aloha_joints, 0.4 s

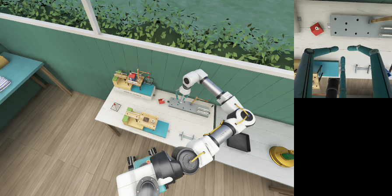R joints 104 82 -102 97 -88 91 -11, 443 -457 206, -1 1 -100, -90 -43 0, 31, tips 0 -22 199, 19 11 200, -19 11 199. Torso joints 392. Base. Camera 55 -32 1102, 48 -15 -86, -31 -95 0
[1.821, 1.436, -1.781, 1.701, -1.531, 1.588, -0.188, 0.18, 0.000, -0.022, 0.199, 0.019, 0.011, 0.200, -0.019, 0.011, 0.199, 0.392, 0.000, 0.000, 0.000]

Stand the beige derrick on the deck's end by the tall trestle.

[1.793, 1.517, -1.736, 1.461, -1.567, 1.607, -0.812, 0.18, 0.000, -0.022, 0.199, 0.020, 0.011, 0.199, -0.019, 0.011, 0.199, 0.392, 0.000, 0.000, 0.000]
